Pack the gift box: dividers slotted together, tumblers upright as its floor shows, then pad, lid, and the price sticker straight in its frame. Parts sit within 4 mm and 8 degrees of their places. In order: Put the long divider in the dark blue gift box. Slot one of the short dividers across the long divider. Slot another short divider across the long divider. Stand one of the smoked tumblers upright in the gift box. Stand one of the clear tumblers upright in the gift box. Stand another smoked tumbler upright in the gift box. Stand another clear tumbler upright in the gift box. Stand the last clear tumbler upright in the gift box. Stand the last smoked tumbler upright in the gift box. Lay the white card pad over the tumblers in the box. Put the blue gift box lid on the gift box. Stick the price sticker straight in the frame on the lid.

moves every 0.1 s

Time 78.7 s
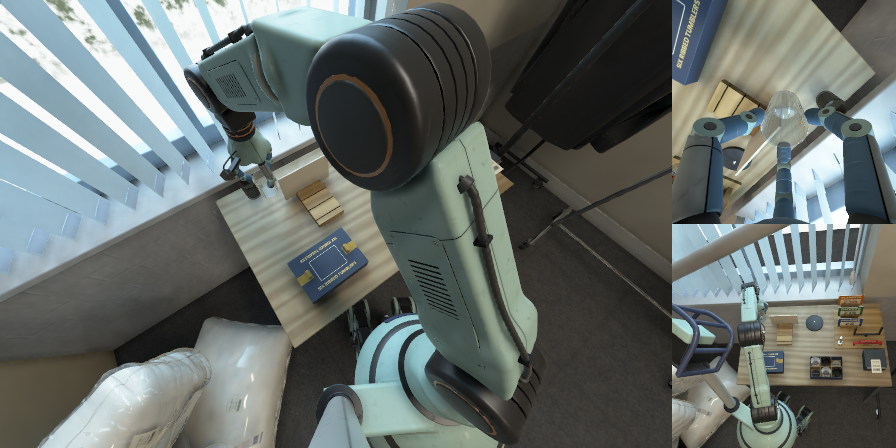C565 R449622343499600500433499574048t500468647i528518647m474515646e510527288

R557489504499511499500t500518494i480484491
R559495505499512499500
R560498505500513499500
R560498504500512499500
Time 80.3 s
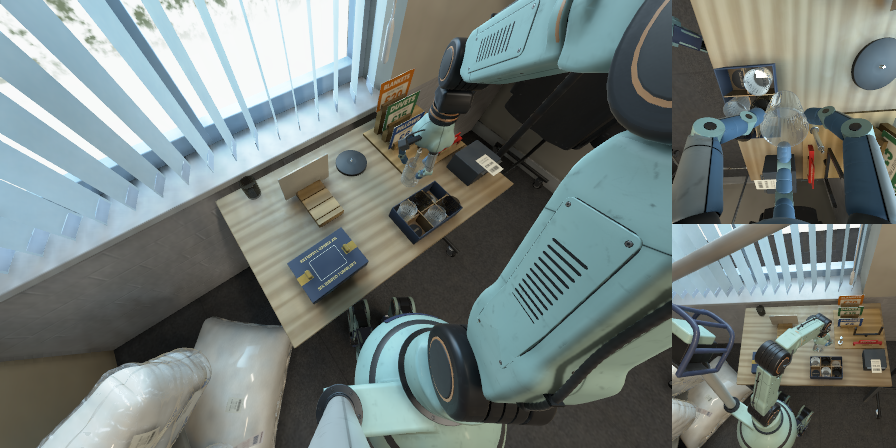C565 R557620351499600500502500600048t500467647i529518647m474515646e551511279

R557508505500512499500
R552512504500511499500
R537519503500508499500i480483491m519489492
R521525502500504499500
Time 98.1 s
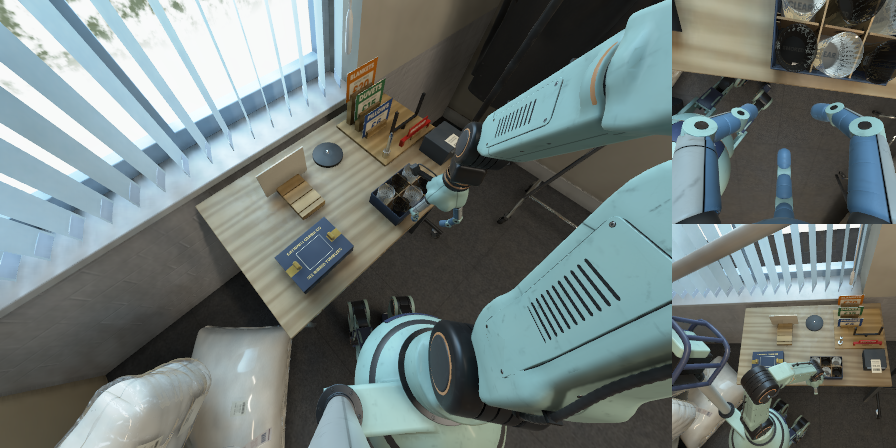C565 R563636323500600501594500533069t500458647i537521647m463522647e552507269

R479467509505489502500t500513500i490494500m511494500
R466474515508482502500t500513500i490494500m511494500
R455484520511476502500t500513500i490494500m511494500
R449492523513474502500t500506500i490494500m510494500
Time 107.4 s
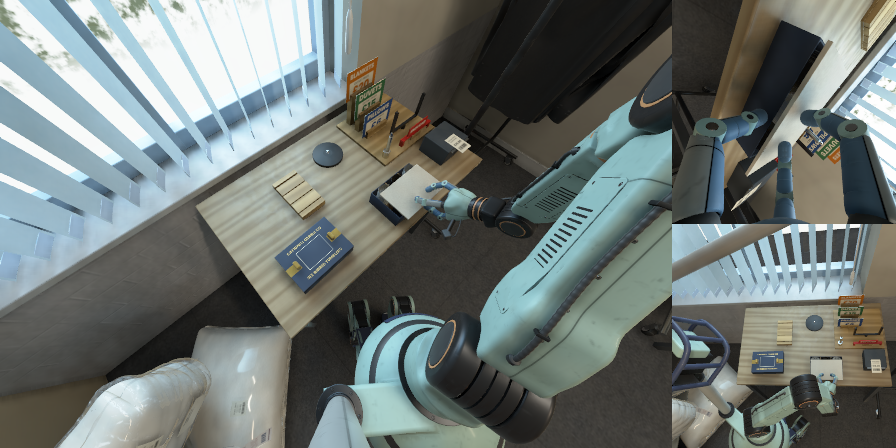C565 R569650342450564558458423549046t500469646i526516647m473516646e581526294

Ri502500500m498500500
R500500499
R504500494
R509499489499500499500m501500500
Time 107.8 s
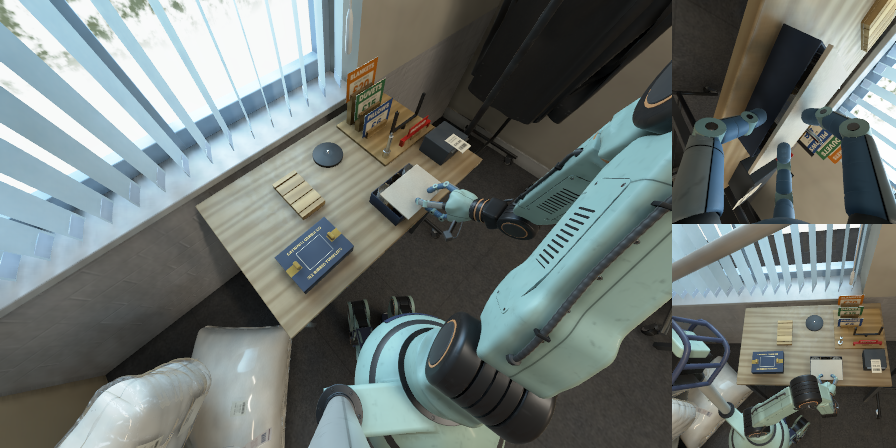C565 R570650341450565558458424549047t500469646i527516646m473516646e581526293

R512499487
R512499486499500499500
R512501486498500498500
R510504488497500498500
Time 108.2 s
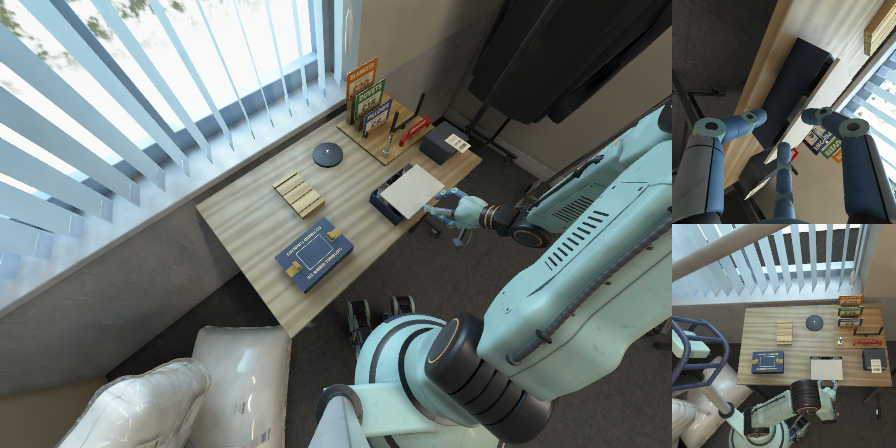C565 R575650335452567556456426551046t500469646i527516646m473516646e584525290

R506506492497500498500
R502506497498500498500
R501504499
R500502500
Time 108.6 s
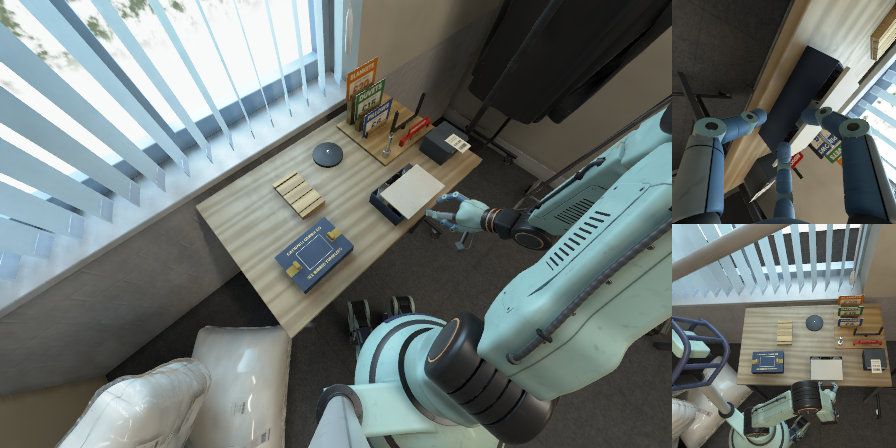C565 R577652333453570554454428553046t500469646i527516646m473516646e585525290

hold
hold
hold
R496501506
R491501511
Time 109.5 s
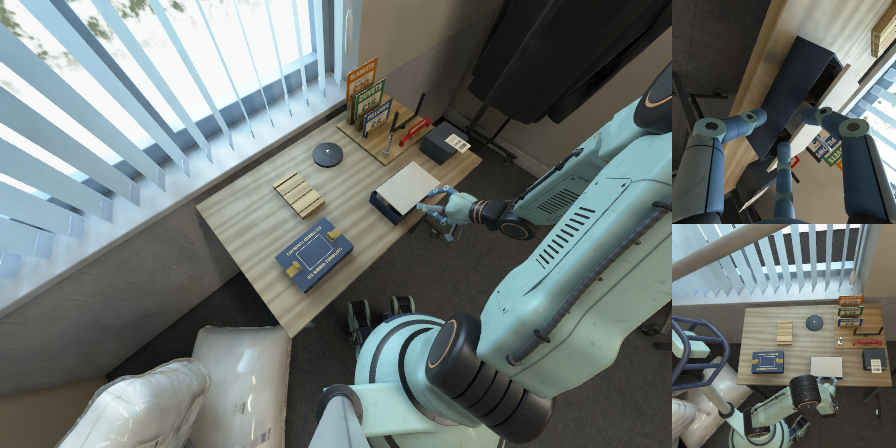C565 R571653339453570554455428553046t500469646i527516646m473516646e581526293

hold
hold
R503494497
R505489494
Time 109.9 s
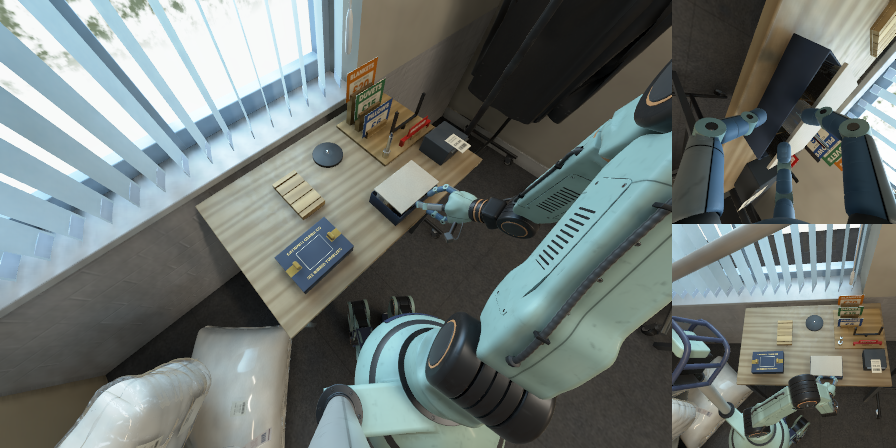C565 R571651339453569554454428552046t500469646i527516646m473516646e580525292

R506486492
R506487493
R505490495
R503494497
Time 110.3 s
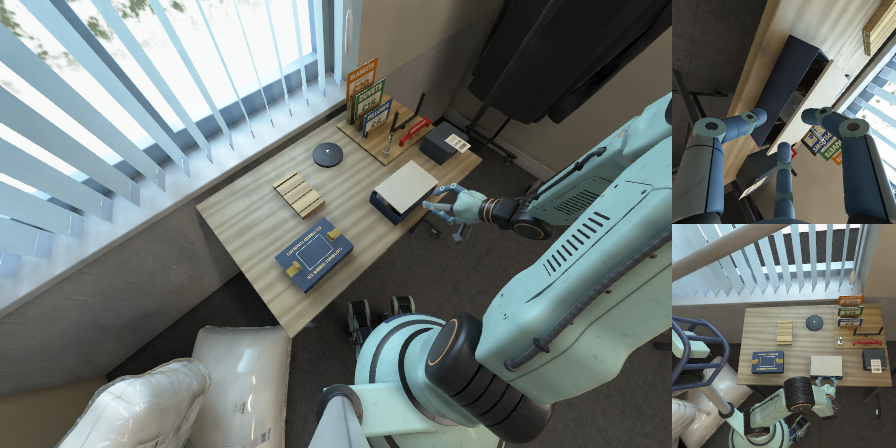C565 R573646337453570554454428553046t500469646i527516646m473516646e579521288

hold
hold
hold
R500488500t500488500i511506500m489506500
R497476501499501500500t500476500i521512500m479512500
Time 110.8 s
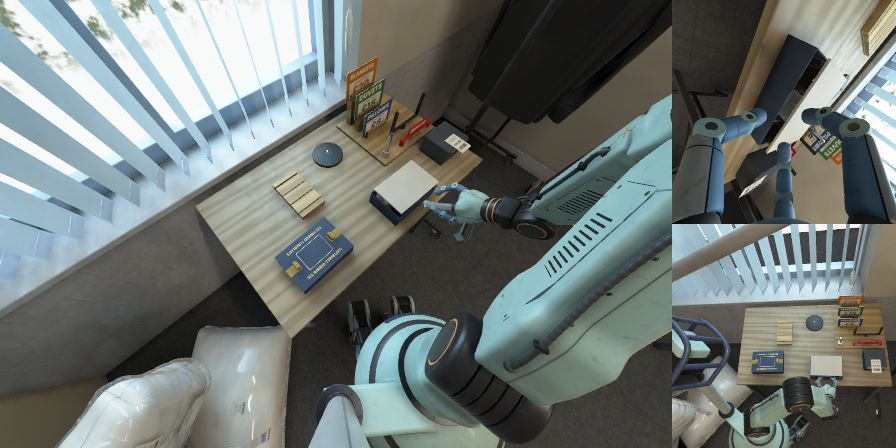C565 R573644336453570554455428553050t500467647i528517646m472516646e577519285

R482471505498504499500t500467500i530517500m470517500
R466475509497508498500t500475500i524514500m476514500
R452483514494512499500t500485499
R444491515491514502500
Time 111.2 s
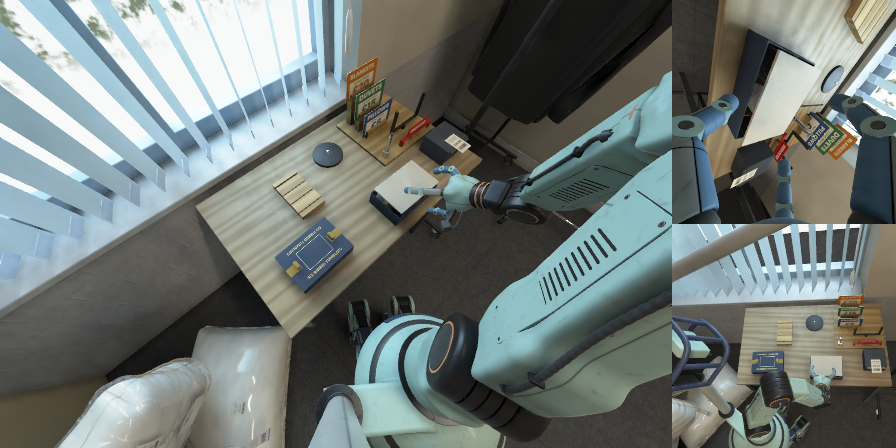C565 R563634339459572555458431559113t500436647i556532647m444532647e562510276

R440495514490516504500t500498500
R440496511490517505500
R438496506489519507500
R439496498488521507500
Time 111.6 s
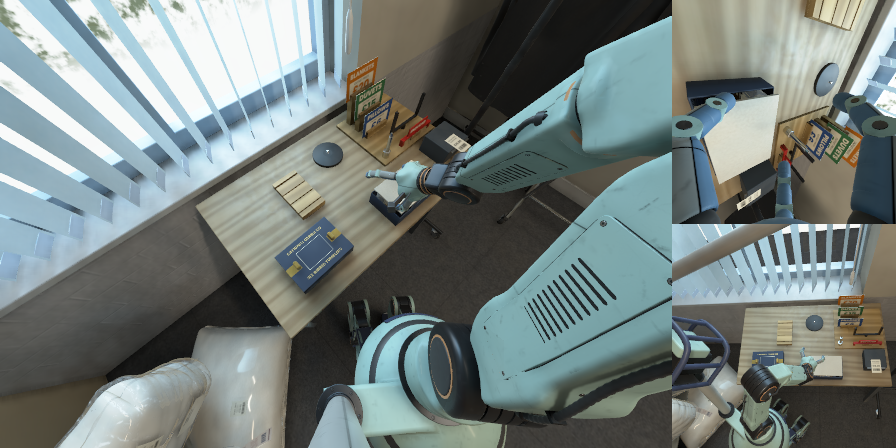C565 R534632345469579552484441579120t500432647i559534647m441534647e550507270

R439497489486523508500
R441498480485524508500
R447499472484524507500
R451501463483524506500
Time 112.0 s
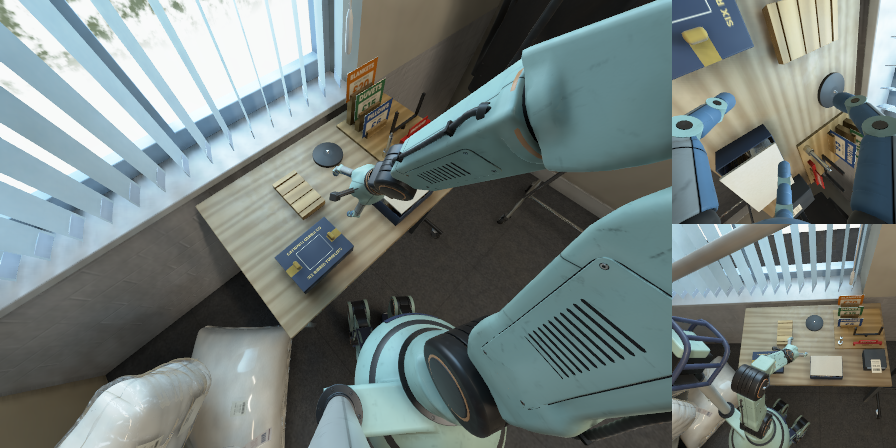C565 R508631337477587543522461589120t500432647i559534647m441534647e544505264

R456503457483522505500
R459504452482521503500
R463504451481520501500
R464506451481520500500
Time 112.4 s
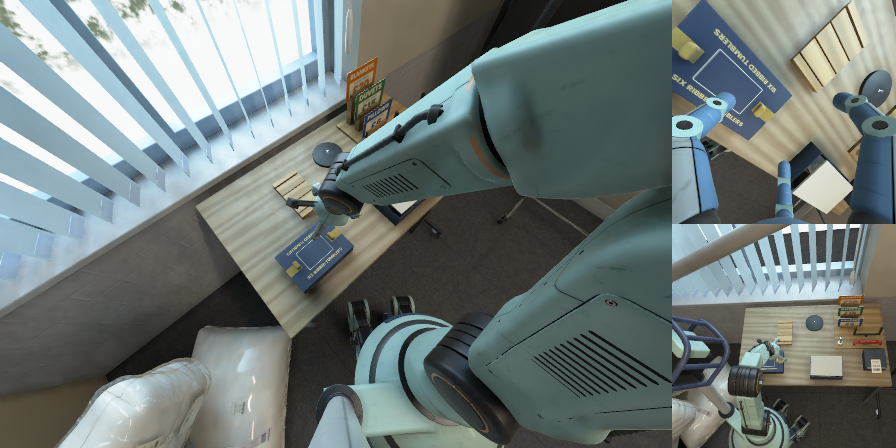C565 R491632316485596525553486584120t500432647i559534647m441534647e540505263

R468513456482518496500
R474521464483515494500
R482528477486511493500
R491530489490506493500
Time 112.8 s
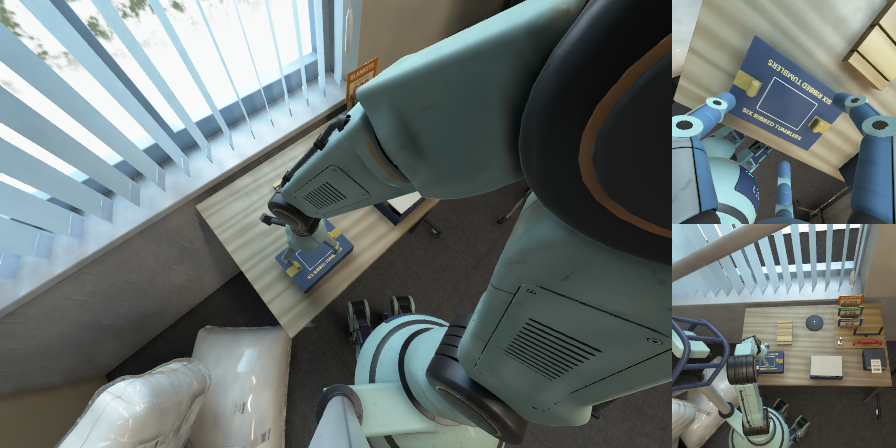C565 R479640300497600504571500570120t500432647i559534647m441534647e528510269

R497523496
R499515499
R500507500500500500500
R500502501
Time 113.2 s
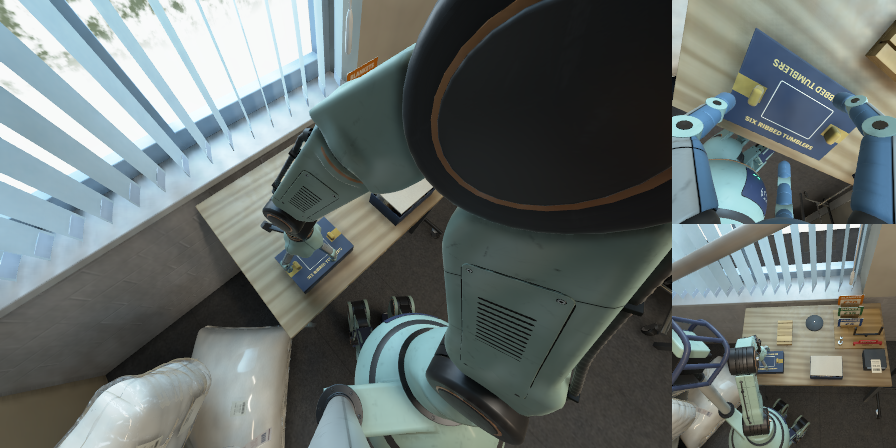C565 R478647298500600500572500569120t500432647i559534647m441534647e521514274

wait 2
Rt500499500
Rt500493499i506503499m494503499
Rt500479494i518510494m481511494
Rt500469487i530517487m470517487
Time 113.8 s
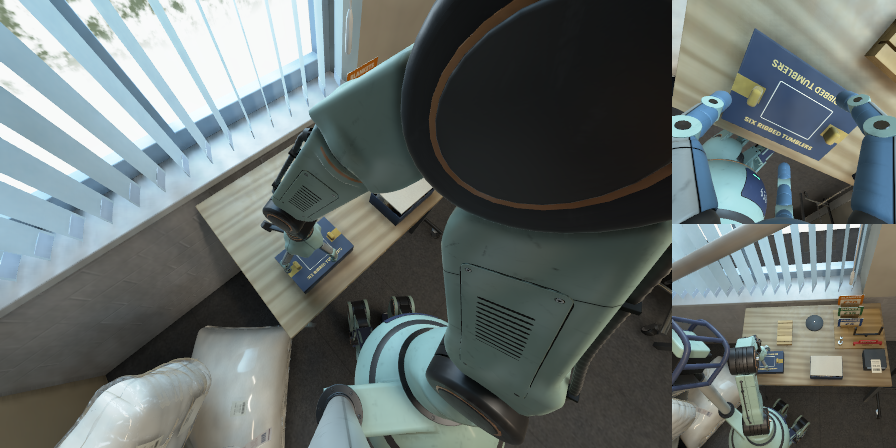C565 R479647299500600500572500569134t500424645i565537646m435538646e521514274

Rt500468483i530518483m470517483
Ri521512486m479512486
Rt500489492m490506492
Rt500496496
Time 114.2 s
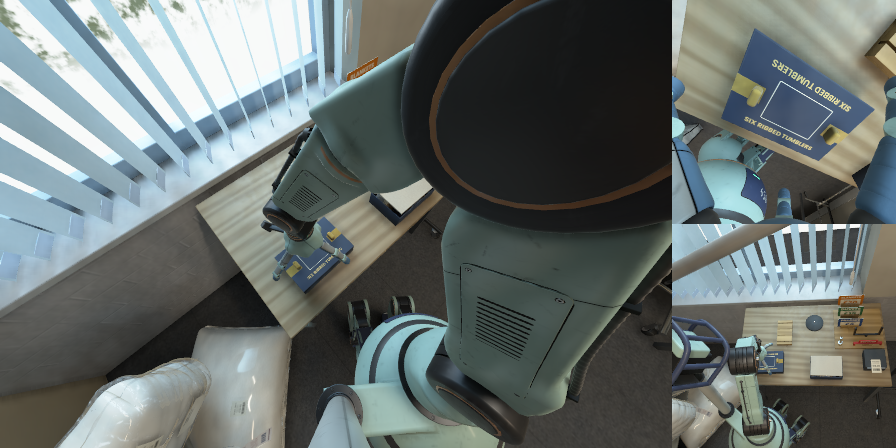C565 R479647299500600500572500569142t500393629i594554630m405555629e521514274

hold
R500502500t500505503i495497503m505497503
R500508501t500505504
R499516502t500505504i495497503m505497503
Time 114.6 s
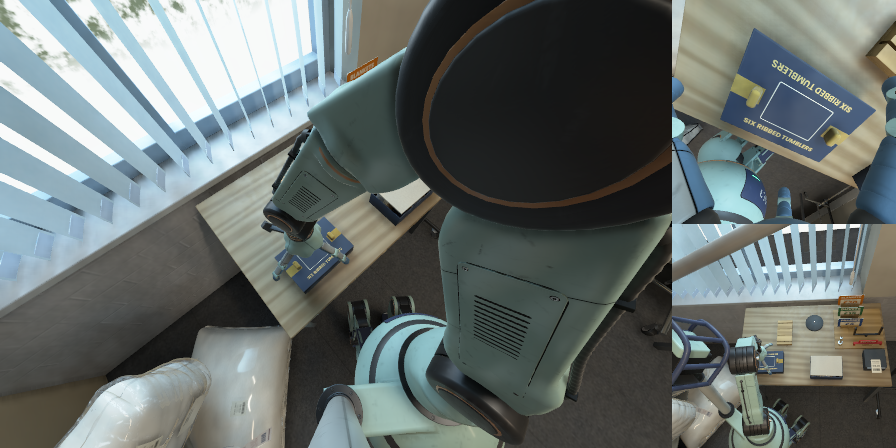C565 R478649299500600500572500569142t500395630i590552632m410552632e520514275

R499520502500501500500t500505504i495497503m505497503
R499522501t500505504i495497504m505497504
R500521500t500504504i495497504m505497504
R500519500t500504503i496498504m504497504
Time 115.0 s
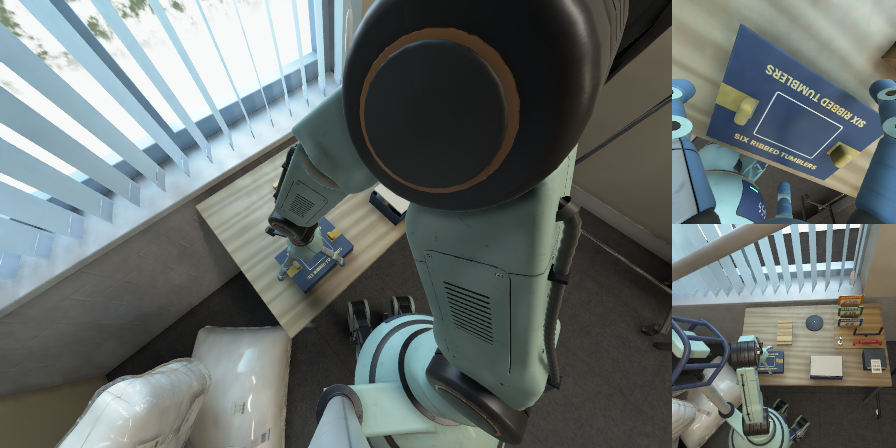C565 R478658299500600500573500568142t500400634i585549636m415549636e514519280

R500514500t500504504i496498504m504497504
R500509500t500505504i496498504m504498504
R500504500t500504503i494497504m505497504
Rt500506504i493496504m506497504
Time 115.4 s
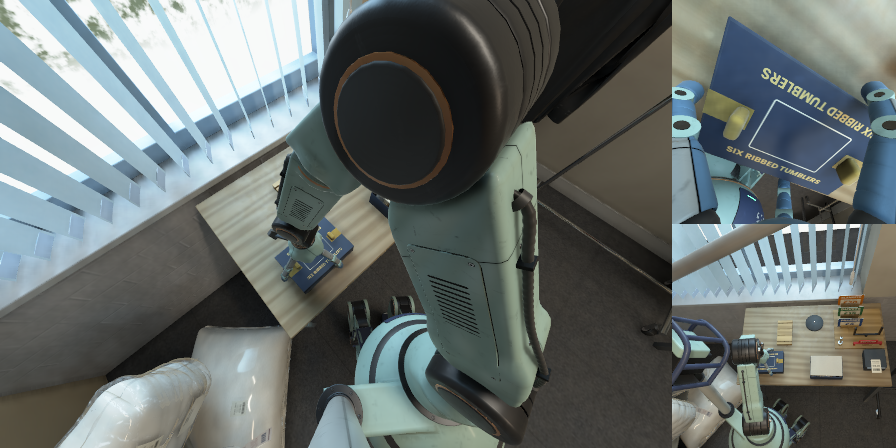C565 R478662299500600500573500568142t500405638i581547640m419547640e512522282

Rt500505503i494496504m506496504
Rt500505503m505497503
Rt500504502i501501499m501500500
Rt500501500i496499502m504498502
Rt500505502i488494505m511494505
Rt500510504i480489508m519489508
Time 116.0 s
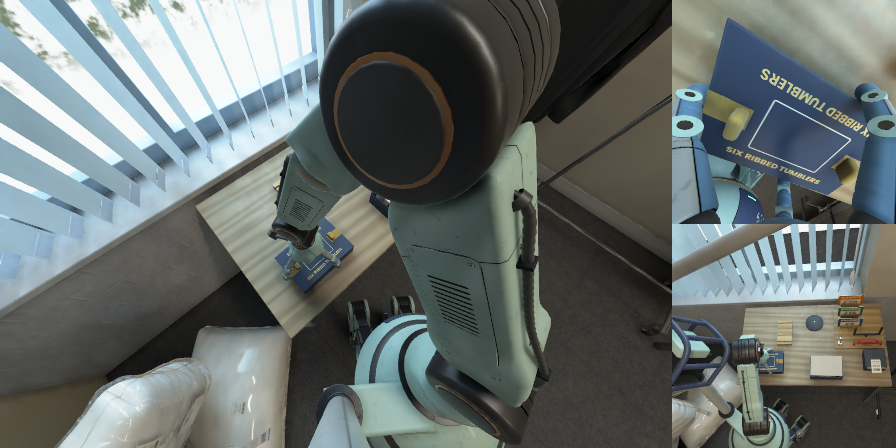C565 R478662299500600500573500568142t500411642i576543643m424543643e512522282

Rt500512504i480489507m521489507
Rt500511504m520491507
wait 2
R500489500i482492506
R500476500
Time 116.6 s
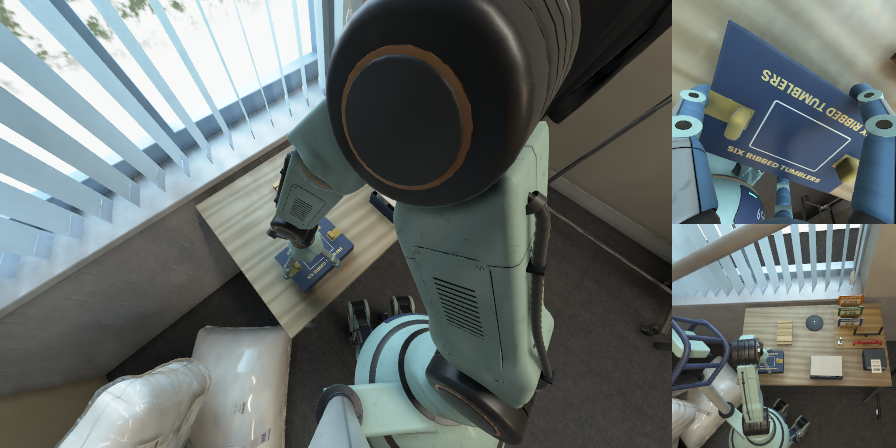C565 R478659299500600500573500568142t500413643i574541644m425541644e513521281

R501467501
R502463502
R506461506
R511462511
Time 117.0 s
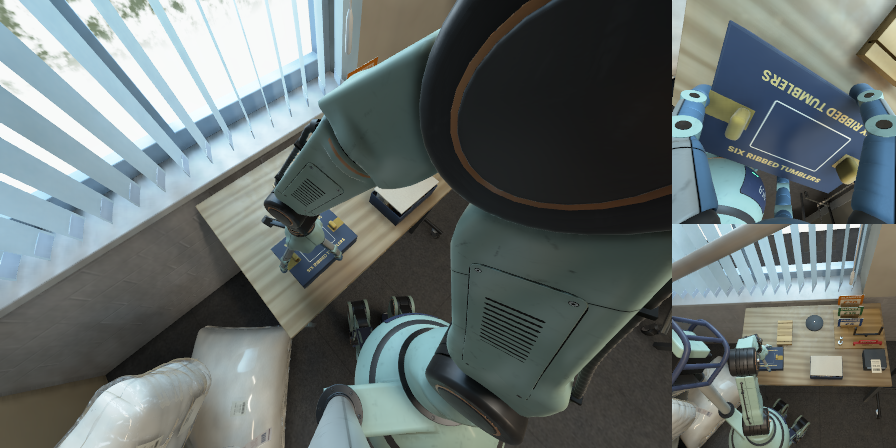C565 R479645300500600500573500568142t500414643i574541644m425541644e523513273

R518465518i481493506m519493506
R525472524500501500500
R533482530
R538491534
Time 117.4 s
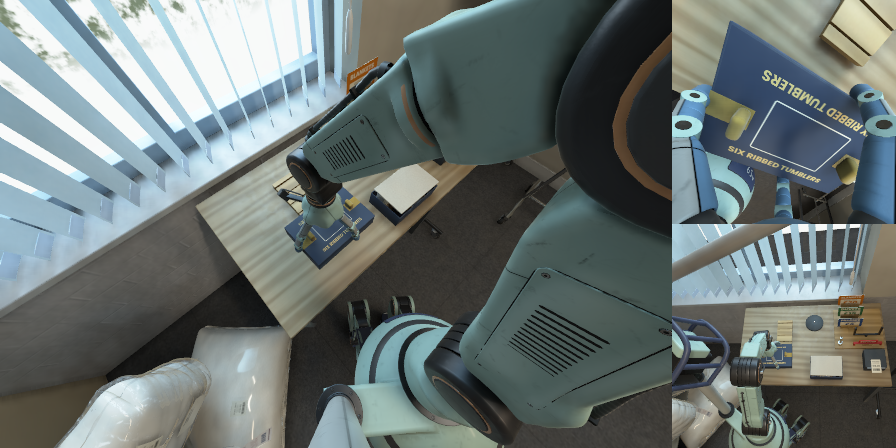C565 R492632312499600500573500568142t500414643i574542644m425541644e534508269

R541497534500501500500
R543500532m520494506
R544502530
R546503528500501499500
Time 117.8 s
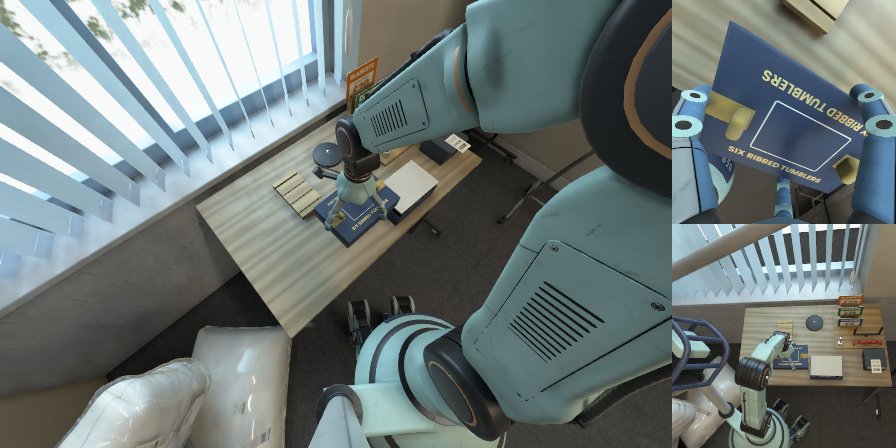C565 R512632326499600500574501567142t500414643i574542644m426542644e540508271

R548505526
R549506523
R549507521
R549507519501501499500
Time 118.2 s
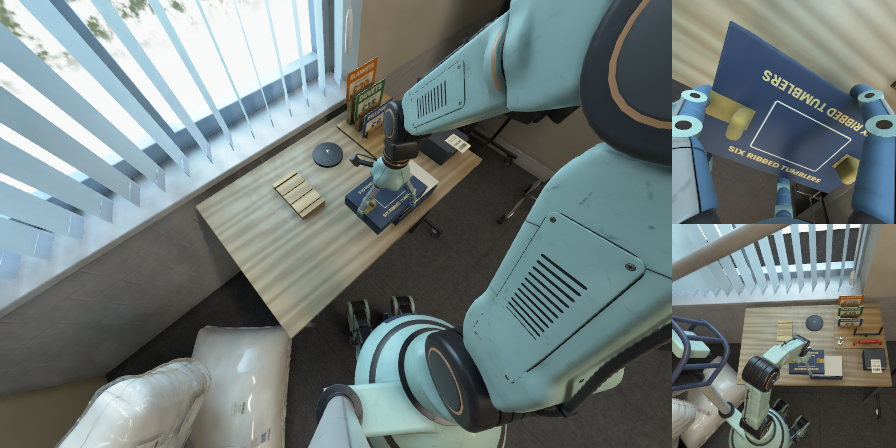C565 R533634336499600499575501567142t500414643i574542644m426542644e544510276

R545508516
R539508514t500508503i480494506m520494506
R524508509
R512507504
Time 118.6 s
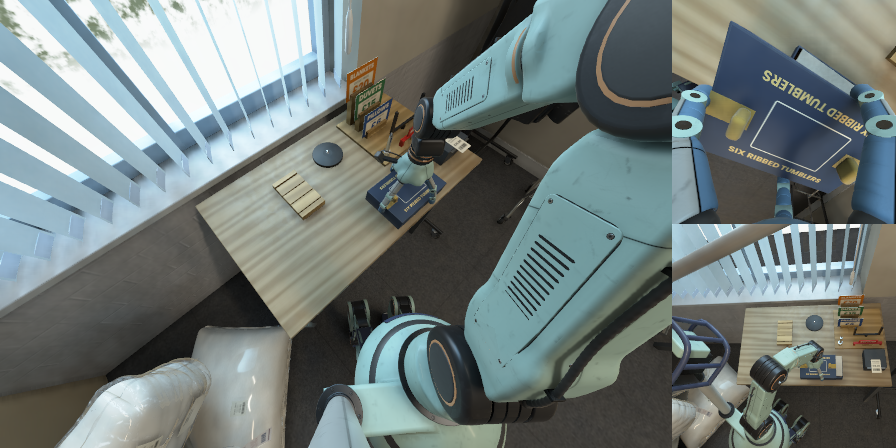C565 R547638341500600500575500566142t500414643i574542644m426542644e548512281

R504504501500500500500
hold
hold
hold
hold
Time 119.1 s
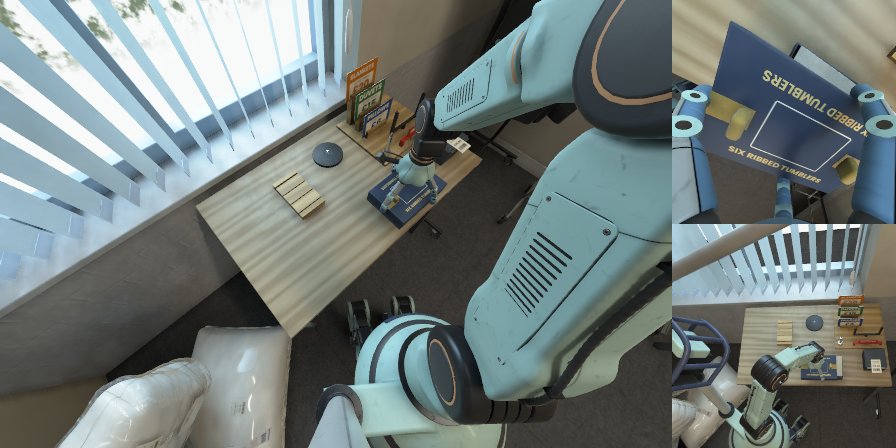C565 R548638341500600500575501566142t500414643i574542644m426542644e549513282

R503500510500501497500
R506500520500501495500
R507500525500501495500
R506502524500501495500
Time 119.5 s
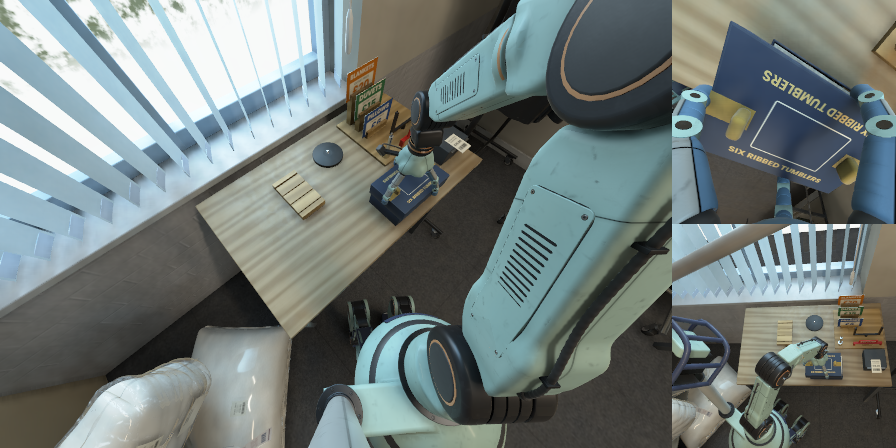C565 R550638349506600499576496565142t500414643i574542644m426542644e548515287

R504508517t500507502m521495506
R501515507500500498500
R499515502
R499512501
